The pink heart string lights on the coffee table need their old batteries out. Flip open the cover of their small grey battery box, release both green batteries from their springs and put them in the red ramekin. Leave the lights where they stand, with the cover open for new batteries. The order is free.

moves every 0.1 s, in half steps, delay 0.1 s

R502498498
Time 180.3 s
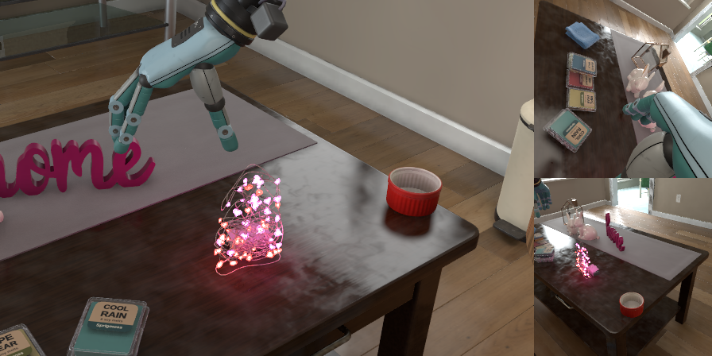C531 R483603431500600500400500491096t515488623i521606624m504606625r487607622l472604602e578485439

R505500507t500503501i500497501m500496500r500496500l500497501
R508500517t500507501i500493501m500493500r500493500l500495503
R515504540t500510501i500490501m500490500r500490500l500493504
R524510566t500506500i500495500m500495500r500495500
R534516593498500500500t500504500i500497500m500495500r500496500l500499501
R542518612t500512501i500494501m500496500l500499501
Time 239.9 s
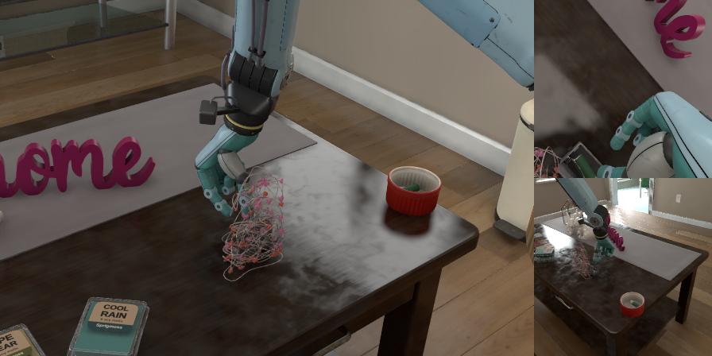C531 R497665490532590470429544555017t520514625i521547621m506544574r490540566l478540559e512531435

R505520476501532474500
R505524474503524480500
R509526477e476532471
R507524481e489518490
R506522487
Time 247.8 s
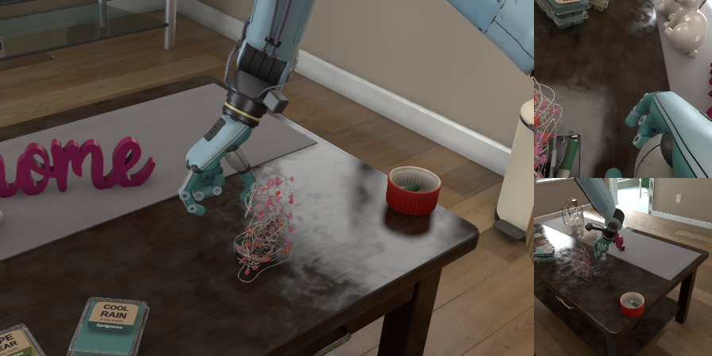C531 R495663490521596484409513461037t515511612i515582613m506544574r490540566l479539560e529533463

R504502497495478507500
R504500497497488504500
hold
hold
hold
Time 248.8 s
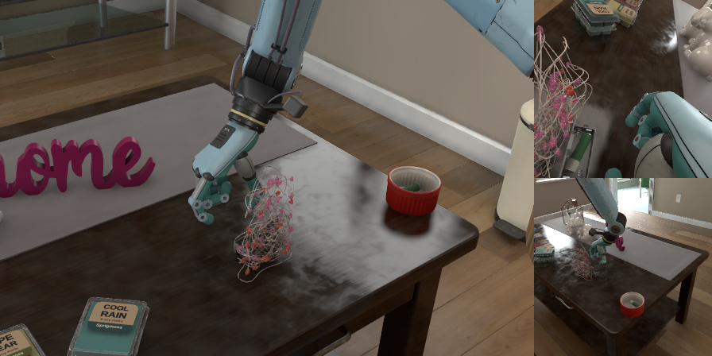C531 R499665487517597485415507448037t515511612i515582613m506544574r490540566l479539560e531533465

R546510460501492506500e526484514
R539514467501494506500e524490515
R530516474e516498514
R520518483
R511516489
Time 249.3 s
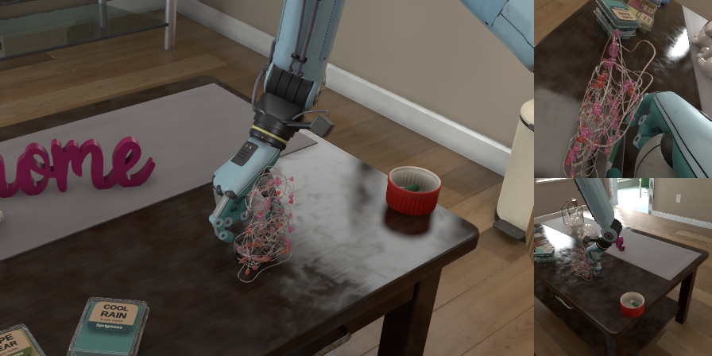C531 R506669481514598487417504444037t515511612i515582613m506544574r490540566l479539560e534532468

R507514495
R503512496
hold
hold
hold
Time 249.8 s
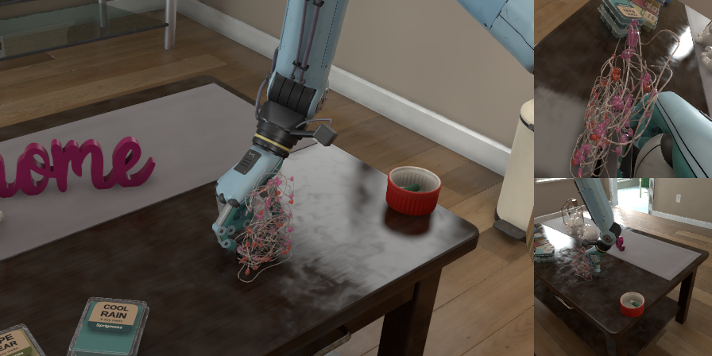C531 R506671480514598487417504444036t515512612i515582613m506544574r490540566l479539560e534533468

R502502498500500502500
hold
Rt499499501
hold
R504504501t500501498i500498497
R504506501t501505495i501495494
R502508500t500502498i501495495
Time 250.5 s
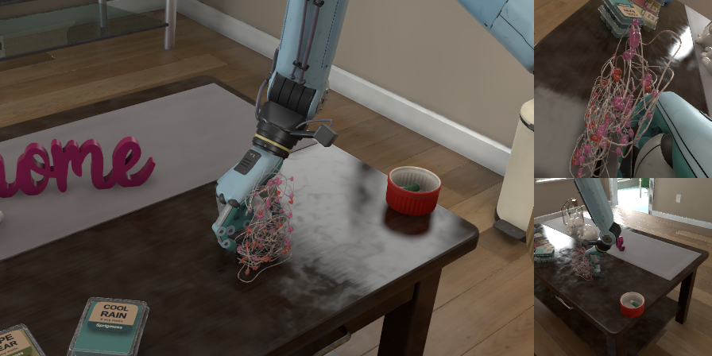C531 R506671480514598487417504444034t516513610i515581611m506544574r490540566l479539560e534534469

Rt500500501i500500501
Rt499503502i500496502m500500499r500500498l500500499
Rt500509499i501492498m500500497r500500497l500500497
Rt500511497i502489495r500500497l501500497
Ri501491496m500500497r500500497
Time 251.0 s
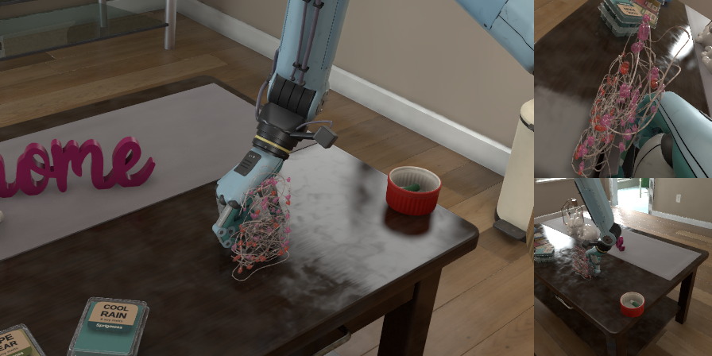C531 R506671480514598487417504444030t516515609i516577609m506544572r490540564l479539558e534534469

Rm500500497r500500497l501501498
Rm500500497r500500497l500500498
Rm500500497r500500497l500500498
Rm500500497r500500497l500500498
hold
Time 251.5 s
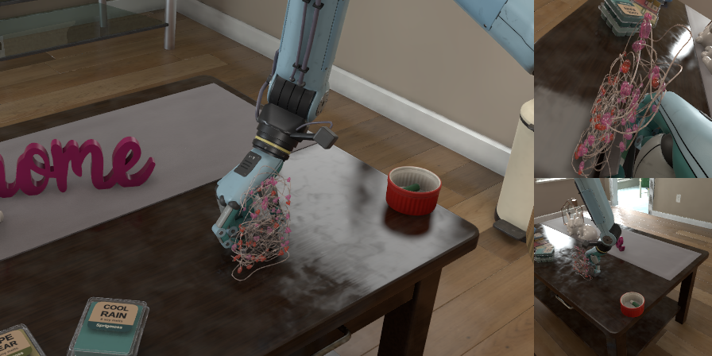C531 R506672480514598487417504444031t516515608i516578609m506544568r490540560l479540554e534534469

Rm500500497r500501498l500501498
hold
hold
R502502498500504500500m500501498r499501499l500501499
R500502500500508500500
R498502500500516500500
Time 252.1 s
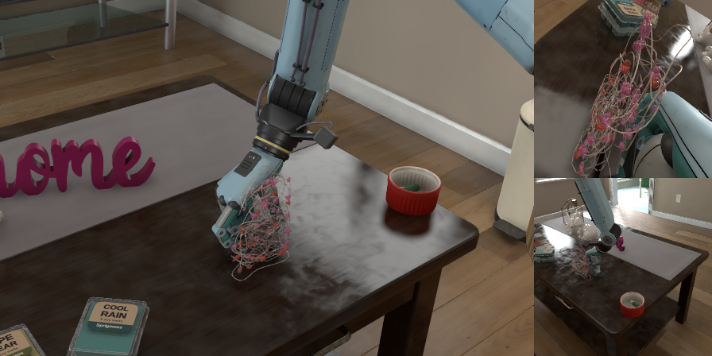C531 R506672480514598487417504445031t516515608i516578609m506545563r490541557l478541552e534534469

R496500501500522500500r500501499
R496500503500528500500
R496500503500530500500
R496500503500530502500
R496500503500530502500
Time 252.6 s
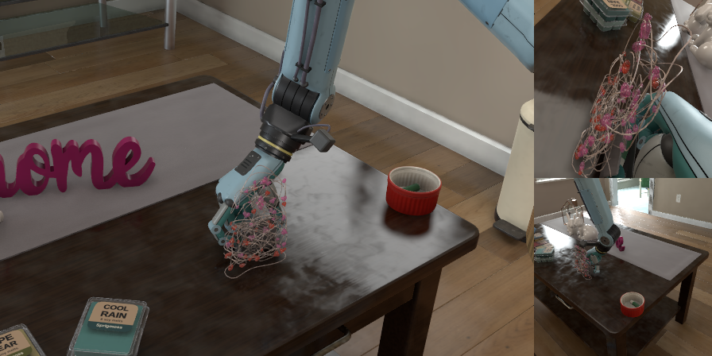C531 R505672481512598485409505459031t516515608i516578608m506545563r490542556l478542551e536533470

R495500505500532502500
R495500505500530500500
R496502503500526500500
R496500501500520500500
hold
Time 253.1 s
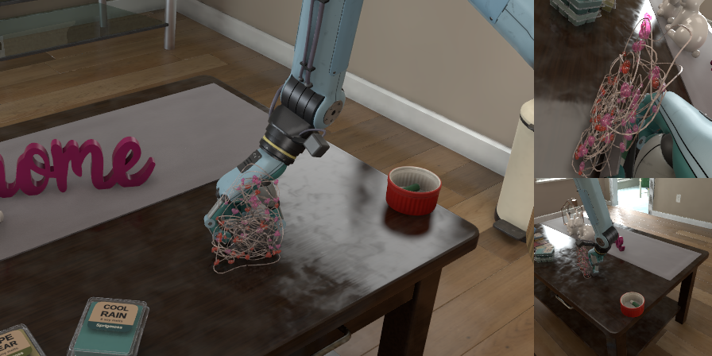C531 R504672482509598483403504477031t516515608i516578608m506545563r490542556l478542551e538531470

hold
hold
hold
R500500498502500498500
R500498498505500493500
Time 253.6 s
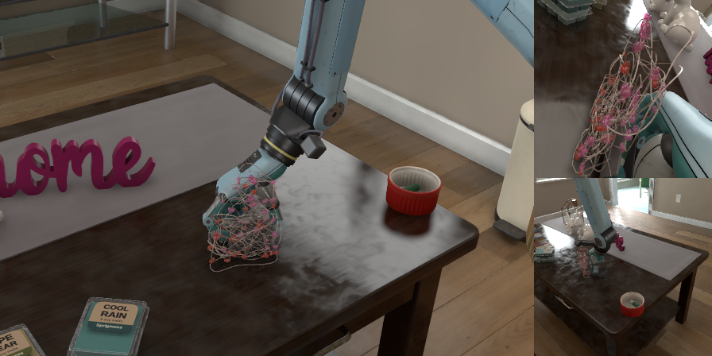C531 R503672482508598483402505480031t516515608i516578608m506545563r490542556l478542551e538531470

R500494498508500485500
R498492498511496475500t502511498r500501499l500500499
R496490499516488470500
R496490501518480470500
R496490503518474474500
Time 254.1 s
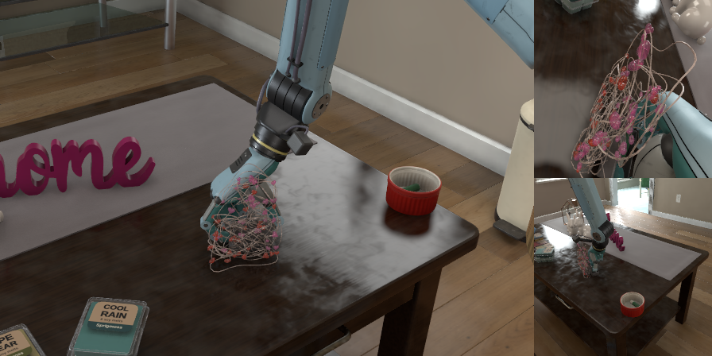C531 R504671482524597491405521476031t517515608i516577608m506545563r490543555l478542551e531528461

R496492503513470480500e460500454
R496494503510474487500e472502468
R499496504505480491500t500510498
R500496502
R500496500502494498500
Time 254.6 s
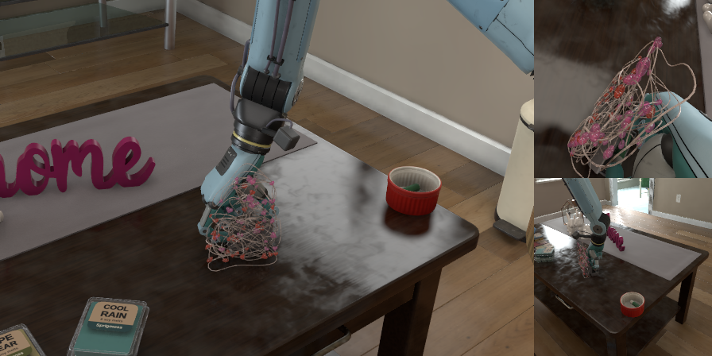C531 R503670483533594502412532464030t517516608i516577608m506545563r490543555l478542550e525529455

Rt500511496
hold
Ri501490497
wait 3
Rt499509498
Ri502489497
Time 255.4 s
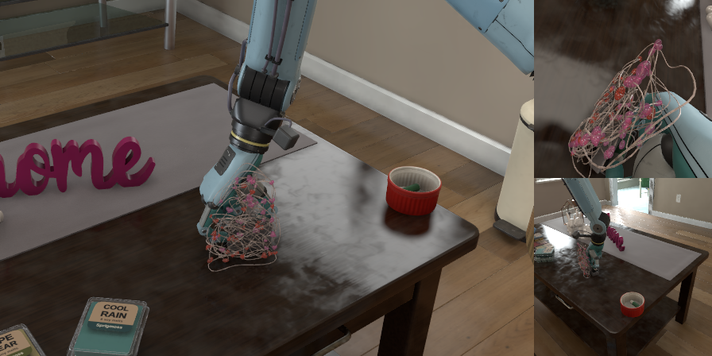C531 R503670483533594503413532463029t518517608i516578608m506545563r490543555l478542550e525528454

Rt499505499i501494499
Rt501501500i500501501
R502496498t501500500
R500496498i499502502
R500490498t499499500i499502503
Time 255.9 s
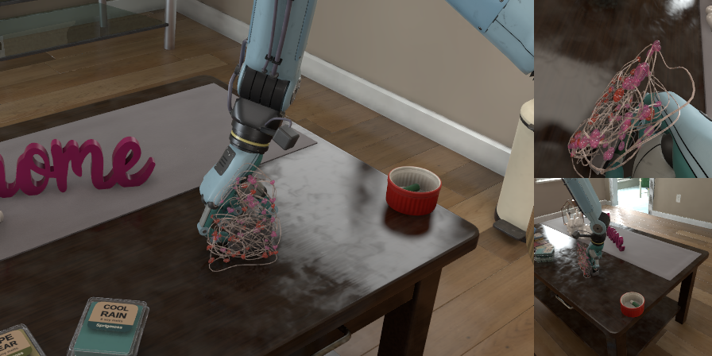C531 R503670483533594503413532463030t518516608i516578609m506545563r490543555l478542550e525528454

R500484500t499498501i499502503m500500501r500500501
R500478502500502500500t498493507i500505507m500499505r500499502l500499501
R499472506500504502500t498494507i500504505m500498507r500498506l501498505
R498472514497514506500i500501502m500499507r500499504l501499504
R497474524497526510500m500500506r500499506l501499506
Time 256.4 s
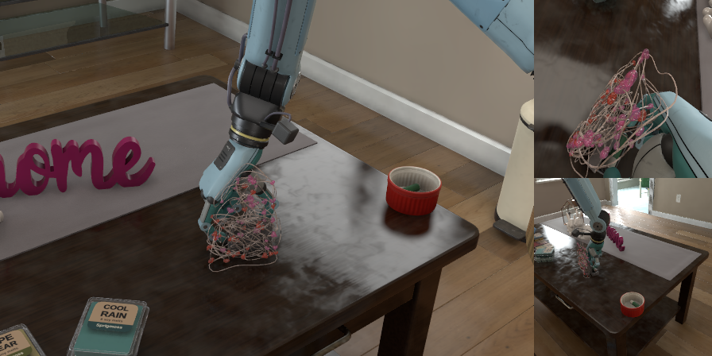C531 R503666484533594502412532464039t516510614i515584617m506543569r490541560l478540554e526526453

R496478534496536514500t499500500r500499505
R497480536496540516500m500500503l500499504
R499482536496542516500r500500502l500500502e542488536
R501484534496544514500e538492533
R504488533494546511500r500500501e535492529
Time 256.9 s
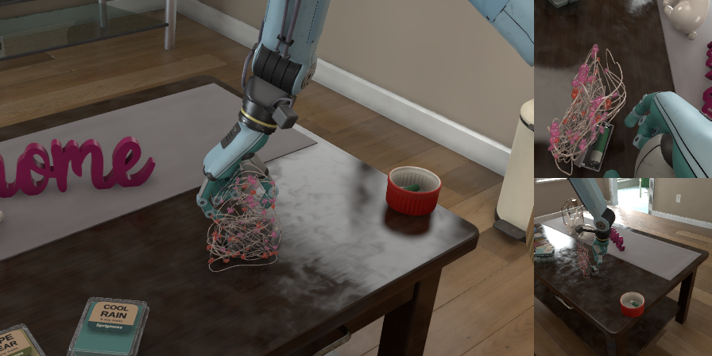C531 R501663490524597492404523486038t515510615i515583616m506543574r490540565l479539559e532523459

R508492529495546509500e529494524
R510496528495546505500e525496522
R515498526495546505500e522498519
R513500524496546503500e518498515
R515500522496546503500e518498515
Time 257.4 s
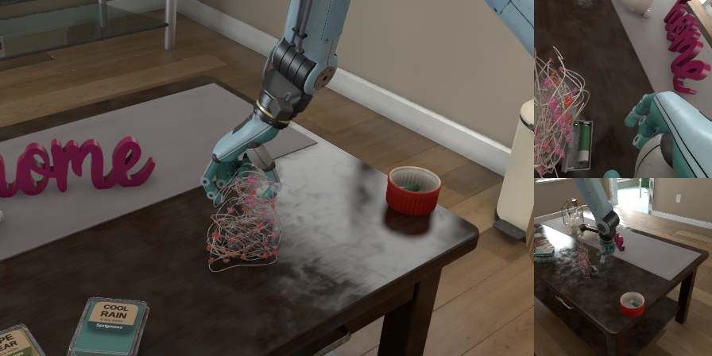C531 R503662495515597483403518516039t515510615i515583616m506543574r490540566l479539560e537523463

R513500520496542503500e513498510
R514500518496536503500
R510500513497528504500
hold
hold
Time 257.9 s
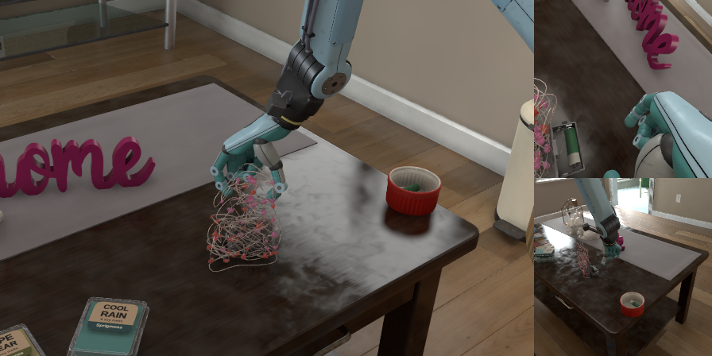C531 R504663499507597477410516540039t515510615i515583616m506543574r490540566l479539560e539522465

R502498500500502500500
hold
hold
hold
Rt506508504i506492504
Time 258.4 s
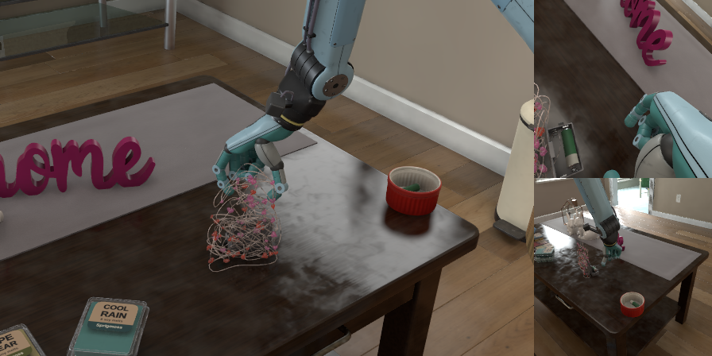C531 R505663499507597476411516542039t515510615i515583616m506543574r490540566l479539560e539523465

Rt507511504
Rt506509504i506492504
Rt502503503i503490502
Rt500499502i502489500
Rt499497502i500487499
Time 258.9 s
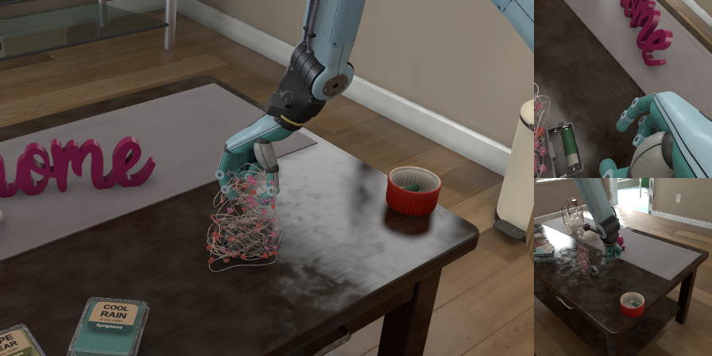C531 R505663499507597476411516542022t522519621i523568621m506543574r490540566l479539560e539523465

Rt499494503i499487498
Rt499493503i499487497
Ri498487496
Ri498487495
Ri499488495
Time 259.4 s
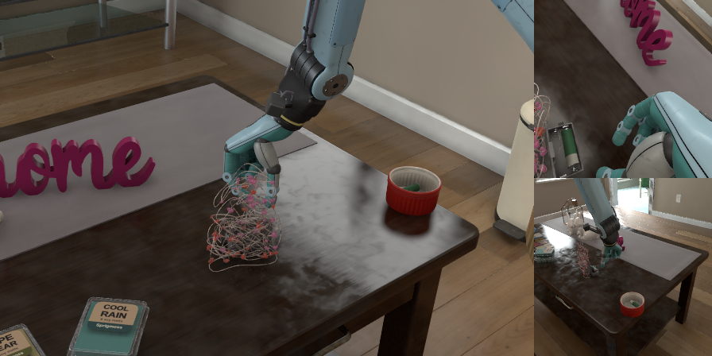C531 R505663499507597476411516542019t520511625i520547616m506543574r490540566l479539560e539523465

Ri500491496
hold
hold
R503498496497508496500
R503500494495518493500
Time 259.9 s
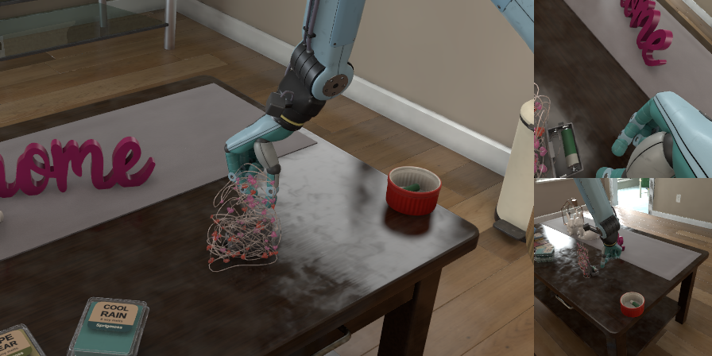C531 R505663499507597476411517542015t520511625i520539612m506543574r490540566l479539560e539523465

R503502490491530489500
R506504489488538484500
R506506487486542482500
R506506489485544480500
R506506489485544480500
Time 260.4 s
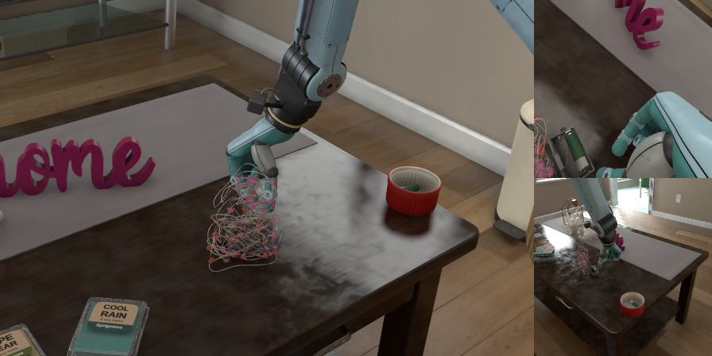C531 R506664497510593466426530560014t520511625i520539612m506543574r490540566l479539560e537522462

R506508487485544480500
R508508487484546482500
R508508487486546482500
R508510487486546482500
R508512483486542482500
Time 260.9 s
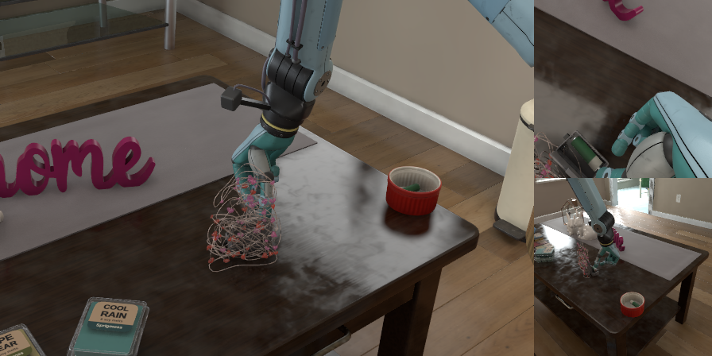C531 R507666494509588453452545575014t520511625i520539612m506543574r490540566l479539560e527525454

R508520483490530487500
R508522483
R506524487
R505520493
R503512496
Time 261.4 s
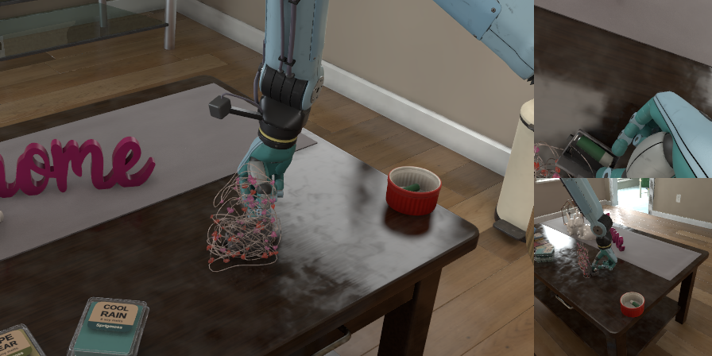C531 R508671491508585448465551578014t520511625i520539612m506543574r490540566l479539560e521530451

hold
hold
Rt499499500
Rt499498501
Rt499499500
Rt499498501
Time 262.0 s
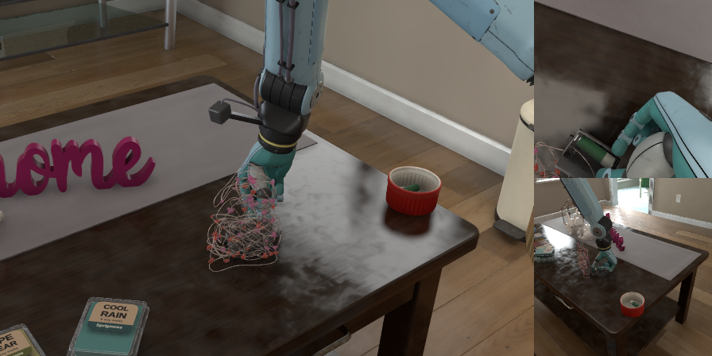C531 R508671491508585448465551579016t520510625i520539612m506543574r490540566l479539560e521530451

Rt499497500
Rt502511500
Rt502523499
Rt501523498
Rt499523496i500499499
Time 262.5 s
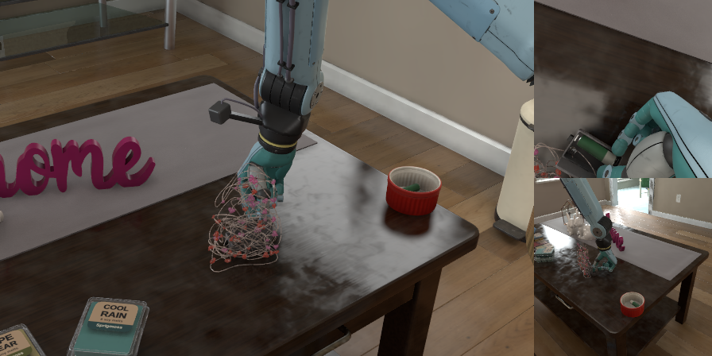C531 R508671491508585448465551578009t520518626i520540613m506543574r490540566l479539560e521530451

Rt498525494i500496497
Rt497527494i500493496
Rt498526493
Rt500526493i499493496
Rt502526493
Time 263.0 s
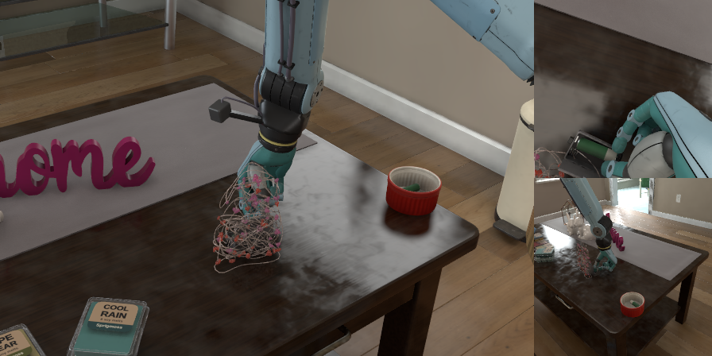C531 R508671491507585448465551579007t517521626i520542614m506543574r490540566l479539560e521530451

Rt503525494
Rt505524494i499494497
hold
hold
Rt505523495
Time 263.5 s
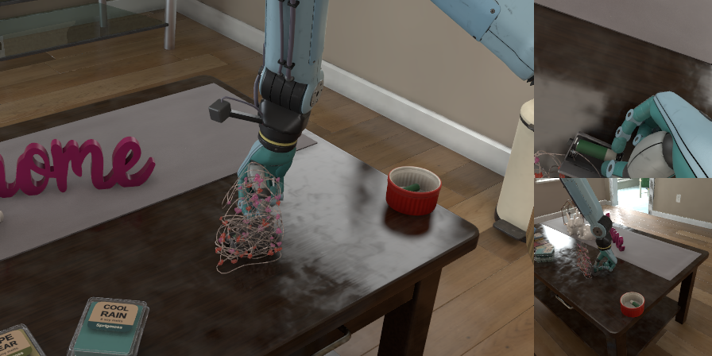C531 R508671491507585448465551579007t518521626i520542614m506543574r490540566l479539560e521530451

R500502498500500498500
R501500496503500492500
R499498496504500488500
R499498496506500487500
R497496496506500485500
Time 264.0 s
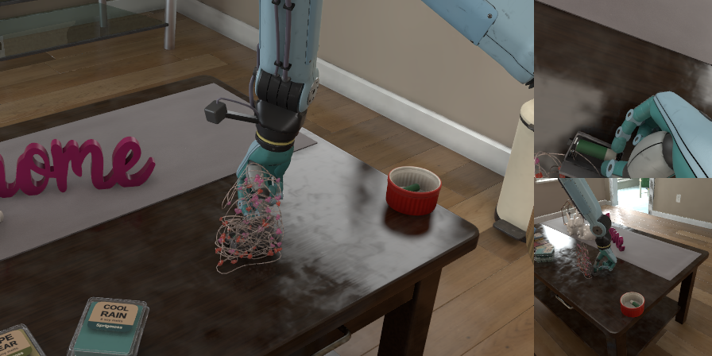C531 R508671491512585449468551579007t518521626i521542615m506543574r490540566l479539560e518531447

R497494496506500483500
R496494497507500481500t505523495
R496494497507500481500t505524494e456528440
R496494497507500481500i499493496
R494492497507500481500
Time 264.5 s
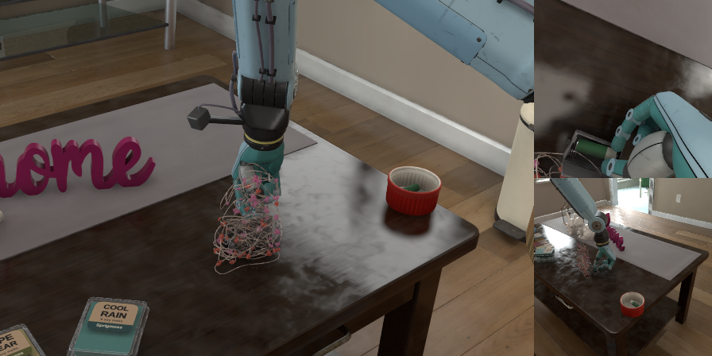C531 R507670491522585453474552581006t518523626i521544616m506543574r490540566l479539560e509536436

R496492497506500483500
R496492497506500483500
R496492497506500483500e464540439
R496492497506500483500e462548434
R498488498506500487500e469542443
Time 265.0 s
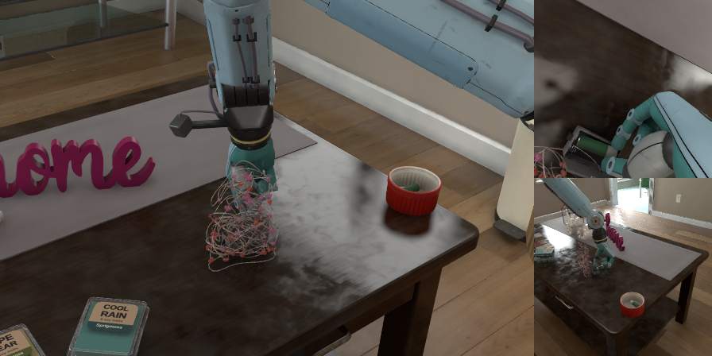C531 R507669491532584456480551584005t519524626i521546617m506543574r490540566l479539560e502543424

R502482498505500491500e480526455
R506478501e488514468
R506476499e493506477
R506480499e494504481
hold
